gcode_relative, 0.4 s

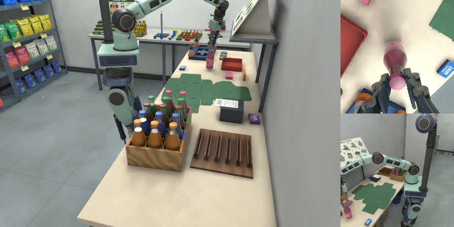R 613 316 186, -11 18 -98, -86 -50 1, 26. Base. Camera 142 -1376 655, 9 85 -52, 99 -10 0

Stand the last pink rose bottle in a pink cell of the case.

G91 G1 X-13.6 Y-22.9 Z79.9 A-0.1 B0.1 C-0.5 S13.5
